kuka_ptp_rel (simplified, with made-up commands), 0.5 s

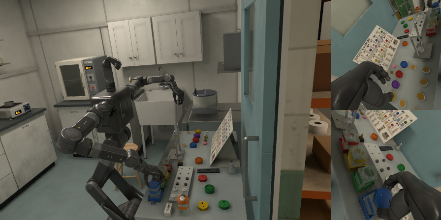R joints 62 90 -94 115 82 -24 -11, 339 -368 95, 0 0 -100, 82 57 0, 47, tips 13 13 124, 25 74 125, 7 75 125, -10 43 56, -22 42 51. L joints 70 99 -64 112 112 -61 -29, 350 415 303, 0 0 -100, -77 64 0, 27, tips 15 -26 125, 24 -67 125, 6 -68 125, -10 -40 66, -21 -39 60. Torso joints 372. Base. Camera 720 -1376 867, -25 92 -32, 97 23 -10

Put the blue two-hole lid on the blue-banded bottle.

R: PTP_REL {A1 -1.90, A2 -1.05, A3 -0.56, A4 8.72, A5 -46.17, A6 -14.26, A7 67.10}
R: GRIP(31.5)
R: SET_thumb({thumb_x 1.2, thumb_y 0.0, thumb_z 0.1})
R: SET_index({index_x -0.8, index_y -0.9, index_z 0.0})
L: GRIP(27.0)
